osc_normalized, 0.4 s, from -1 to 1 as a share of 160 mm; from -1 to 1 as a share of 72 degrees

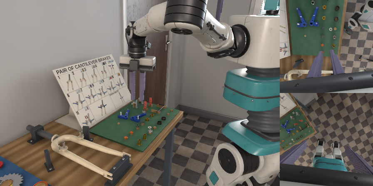R 365 73 470, 0 0 -100, 0 -100 0, 128. L 180 494 186, 0 0 -100, -61 -79 0, 24. Base. Camera -550 754 513, 87 -32 -37, -34 -94 1

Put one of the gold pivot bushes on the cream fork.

[0.000, 0.000, 0.000, 0.000, 0.000, 0.000, -1.00, -0.006, -0.001, -0.057, -0.003, -0.001, -0.027, 0.62, 0.000, 0.000, 0.000]
